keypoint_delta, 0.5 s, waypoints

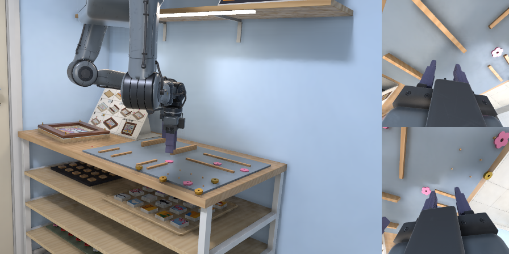R -54 317 1259, 0 100 0, -12 0 -99, 46. L -86 317 1495, 0 100 0, -12 0 -99, 45. Base. Camera 402, 1 18 98, 100 -6 0

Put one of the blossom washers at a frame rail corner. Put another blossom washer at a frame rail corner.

R499500500500500502501500502 L500500501500500500499499500 B495436416
